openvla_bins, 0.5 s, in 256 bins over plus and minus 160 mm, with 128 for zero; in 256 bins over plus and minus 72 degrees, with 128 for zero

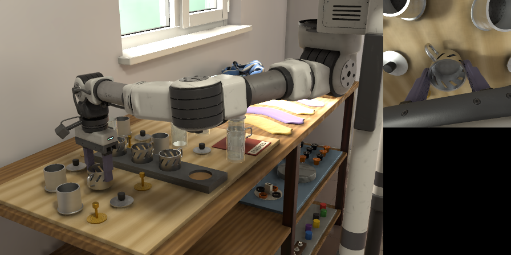R -234 115 1141, 2 94 33, -76 -20 61, 59. Base. Camera 540, -2 -94 -33

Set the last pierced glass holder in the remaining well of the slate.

187 87 121 126 62 104 123 128 128 128
